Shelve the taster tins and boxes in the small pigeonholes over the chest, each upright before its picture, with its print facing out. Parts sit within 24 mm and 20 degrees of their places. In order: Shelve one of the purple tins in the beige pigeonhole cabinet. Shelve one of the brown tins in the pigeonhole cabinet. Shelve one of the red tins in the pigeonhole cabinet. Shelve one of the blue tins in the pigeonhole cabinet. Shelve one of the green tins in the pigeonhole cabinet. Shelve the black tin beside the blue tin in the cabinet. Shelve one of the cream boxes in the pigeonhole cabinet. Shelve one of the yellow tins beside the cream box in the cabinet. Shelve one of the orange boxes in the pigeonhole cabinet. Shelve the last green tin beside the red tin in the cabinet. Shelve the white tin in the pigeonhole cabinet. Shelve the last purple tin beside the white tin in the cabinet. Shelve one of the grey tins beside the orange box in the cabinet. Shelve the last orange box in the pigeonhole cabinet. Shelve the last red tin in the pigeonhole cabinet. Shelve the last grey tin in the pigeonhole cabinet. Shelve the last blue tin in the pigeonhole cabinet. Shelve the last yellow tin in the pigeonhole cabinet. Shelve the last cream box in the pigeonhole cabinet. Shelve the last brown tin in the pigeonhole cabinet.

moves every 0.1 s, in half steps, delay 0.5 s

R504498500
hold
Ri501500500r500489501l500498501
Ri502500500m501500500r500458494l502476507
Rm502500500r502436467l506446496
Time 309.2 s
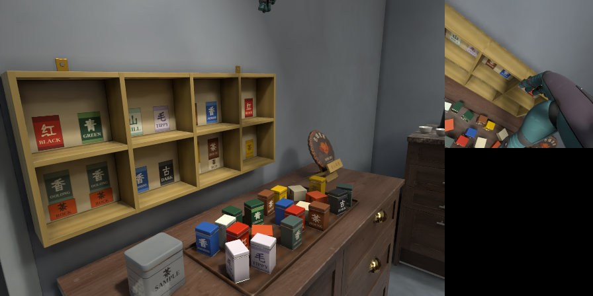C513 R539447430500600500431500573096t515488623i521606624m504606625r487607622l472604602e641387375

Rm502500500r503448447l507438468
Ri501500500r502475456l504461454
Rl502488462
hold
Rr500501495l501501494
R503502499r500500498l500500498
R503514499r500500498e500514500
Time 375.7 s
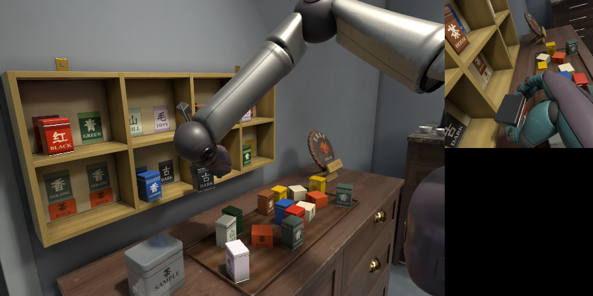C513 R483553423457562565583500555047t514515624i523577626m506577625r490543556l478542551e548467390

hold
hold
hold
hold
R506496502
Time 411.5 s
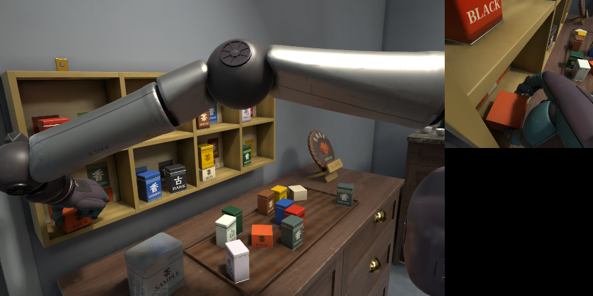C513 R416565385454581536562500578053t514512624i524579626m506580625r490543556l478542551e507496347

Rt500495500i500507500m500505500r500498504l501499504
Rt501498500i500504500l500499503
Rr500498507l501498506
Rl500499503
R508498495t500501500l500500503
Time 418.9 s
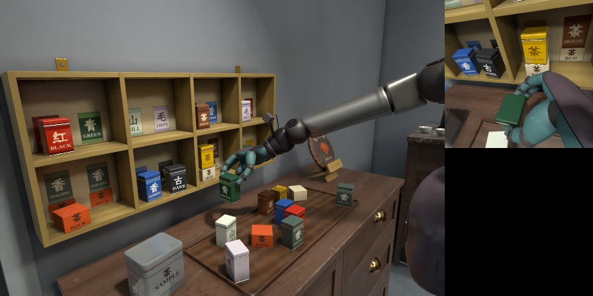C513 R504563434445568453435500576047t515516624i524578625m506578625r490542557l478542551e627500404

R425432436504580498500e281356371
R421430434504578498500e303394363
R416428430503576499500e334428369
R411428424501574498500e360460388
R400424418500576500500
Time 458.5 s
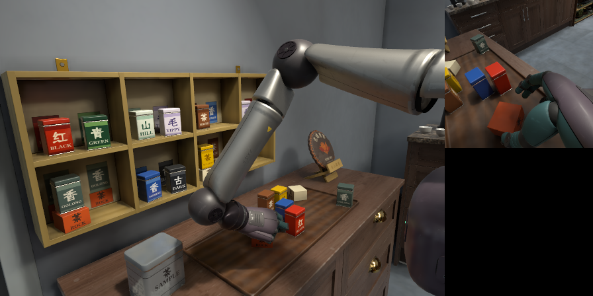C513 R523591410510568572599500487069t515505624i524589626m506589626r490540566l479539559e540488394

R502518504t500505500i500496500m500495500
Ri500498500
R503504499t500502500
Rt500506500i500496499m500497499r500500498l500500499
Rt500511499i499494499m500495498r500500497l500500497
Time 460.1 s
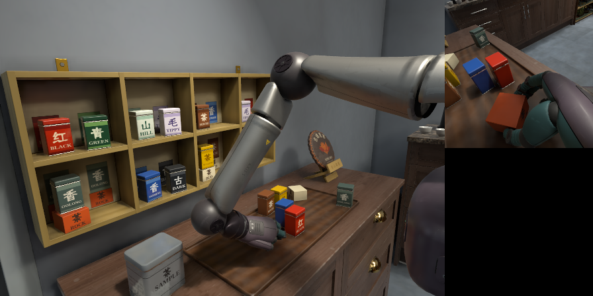C513 R524597414510568572599500487053t515511624i524579626m506579625r490540560l479539555e539494394

R366428439502470501500
R359432442500466500500
R356436444500462500500t502512499r500502499l500501499
R351442448500460500500
R347446453500456500500
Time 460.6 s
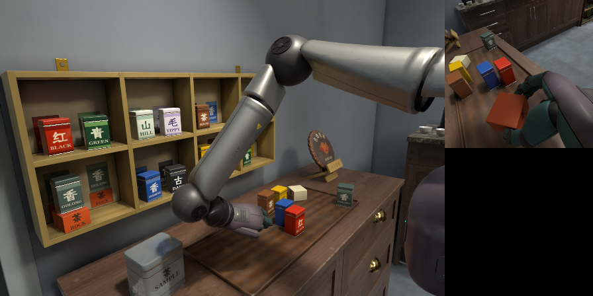C513 R511585407504569573600500494053t515511624i524579625m506579625r490541557l479540552e535486389

R345452456500454500500
R348458463502452501500
R355466467502452501500
R371474475502456501500
R391480481501462503500
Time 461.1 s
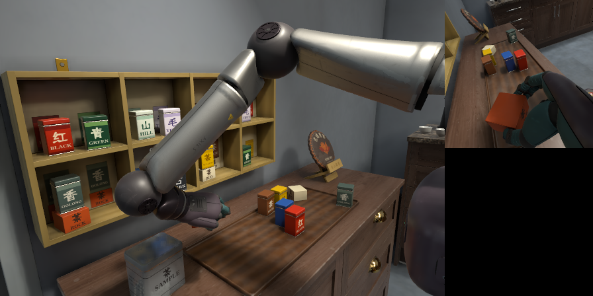C513 R486574397490568572599500514053t515511624i524579625m506579625r490543556l478542551e524483376

R418484488501470503500
R443490492499478502500
R466494497500486500500
R485496498
hold
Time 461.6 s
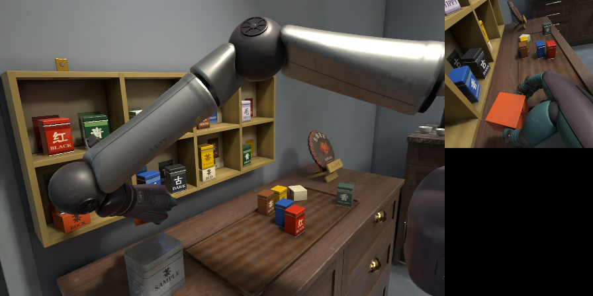C513 R452565388467569565589500546053t516511624i524579625m506579625r490543556l478542551e516485363

hold
hold
hold
R496500510
R488502523
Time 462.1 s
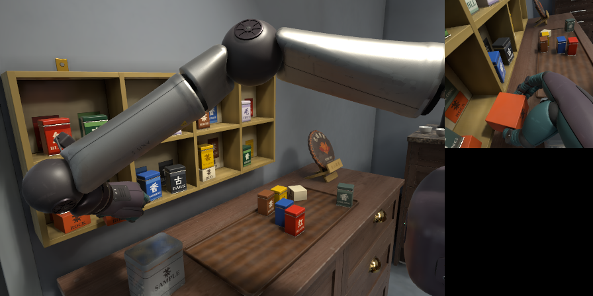C513 R439563386457569559581500559053t516511624i524579625m506579625r490543556l478542551e513486359

R473504542
R462506556
R459506561
R462506556
R474506541
R486506522t500509500i499495500m500496500
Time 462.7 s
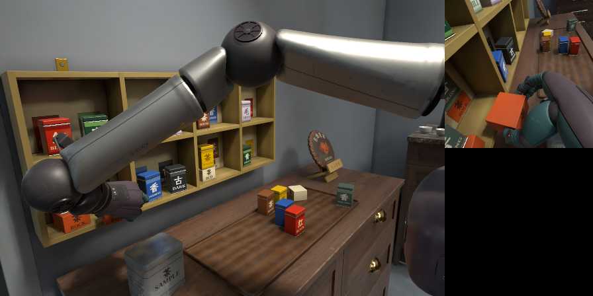C513 R438563387457568559581500559053t516511624i524579625m506579625r490543556l478542551e513487359

R496508510t500503500i500498500m500499500
R501508503t500499500i500501500m500501500
Rt500497500i500503500m500503500
Rt500495500i500505500m500505500
Ri500507500m500506500r500498504l500498503
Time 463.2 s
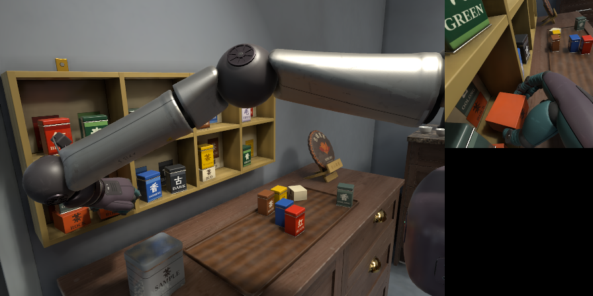C513 R430565398457569559581500559053t516511624i524579625m506579625r490543556l478542551e511495358

Ri500505500l500499503
Rt500499500r500498507l501498506
Rr500499504l501499502
R506498494t500502500l501498503
R513498487r500500502l501499503
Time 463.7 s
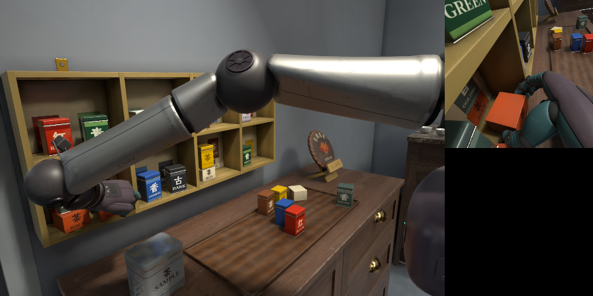C513 R430566399457568559581500559061t515507625i524583626m507583625r490543556l478542551e510497357

R526494469r500500502
R542488449r500500502l500500502
R560486439r500500502l500500501
R575486446
R591492468
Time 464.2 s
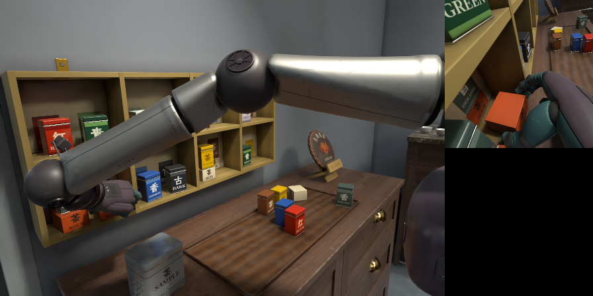C513 R430567399457568559581500559066t515506624i524587626m507586625r490541562l479539556e510497357

R608498495500498500500
R630504516
R652506530500496500500
R671508537e579432574
R680508541500496500500
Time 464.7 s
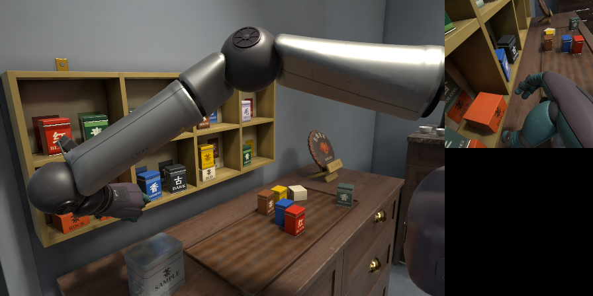C513 R439565389457568559580500559065t515507624i524587626m507586625r490541565l479539559e513489360

R685510544
R684510546498496499500
R685512548
R684512550498498499500
R684512553500498500500e590462545
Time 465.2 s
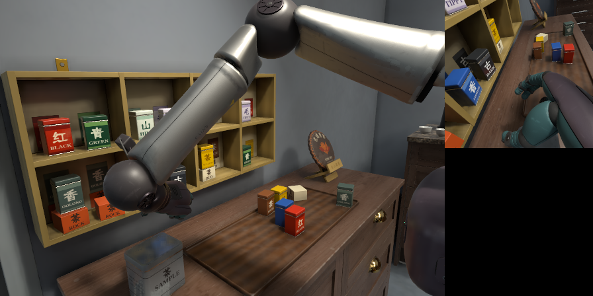C513 R462566392455568558579500561065t515507624i524587626m507586625r490541566l479539559e524475371

R683512555500496500500e593468544
R681512558e597472545
R680512560498496499500
R675510561
R664510559500496500500
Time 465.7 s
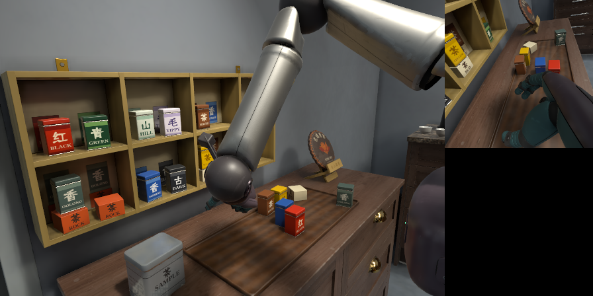C513 R501568403453568557578500563065t515507624i524587626m507586625r490541566l479539559e541463382

R644510553
R617510543
R585520535
R552540530
R526552526
